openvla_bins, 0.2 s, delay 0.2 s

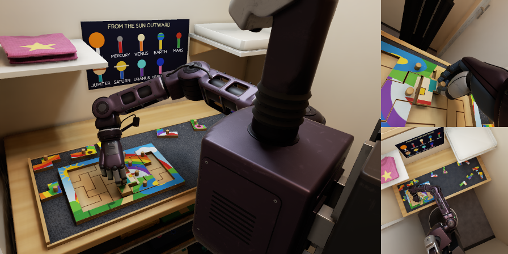R -196 149 773, 1 86 50, 25 49 -84, 6, tips 13 30 104, 20 49 105, 5 49 105, -8 34 52, -18 34 47. Base. Camera 572, 7 -87 -49

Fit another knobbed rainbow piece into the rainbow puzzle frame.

129 131 129 128 128 128 0 128 128 128 128 128 128 128 128 128 128 128 128 128 128 128 128 128 128
